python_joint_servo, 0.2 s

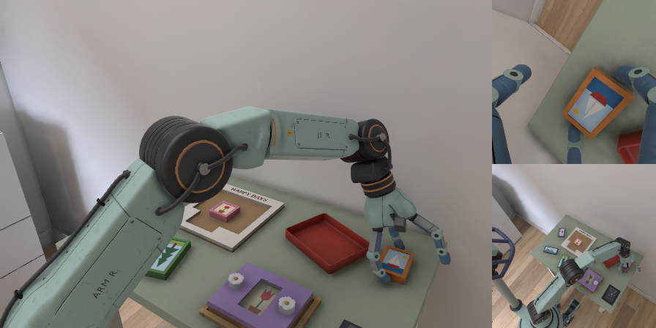R joints 23 30 64 -21 64 -105, 569 -338 32, 1 -45 -89, -2 89 -45, 110, tips 0 -64 147, 54 31 146, -54 31 146. Torso joints 31. Base. Camera -83 -428 534, 73 52 -44, 57 -82 -4
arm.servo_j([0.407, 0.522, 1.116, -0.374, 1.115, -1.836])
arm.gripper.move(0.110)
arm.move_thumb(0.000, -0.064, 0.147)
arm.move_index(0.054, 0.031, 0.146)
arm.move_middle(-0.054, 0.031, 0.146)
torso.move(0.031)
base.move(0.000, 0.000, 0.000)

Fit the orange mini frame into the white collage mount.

arm.gripper.move(0.086)
arm.move_index(0.044, 0.025, 0.147)
arm.move_middle(-0.044, 0.025, 0.147)
